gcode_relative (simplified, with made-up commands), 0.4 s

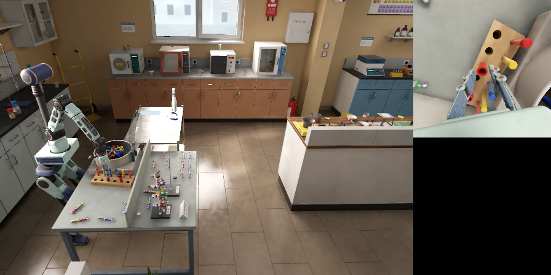R 424 -175 109, 1 0 -100, -54 84 0, 40. Base. Camera 1115 -1753 1351, 4 86 -51, 100 -4 1

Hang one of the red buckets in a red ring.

G91 G1 X0.1 Y-0.4 Z-0.1 A0.0 B0.0 C0.0 S23.8
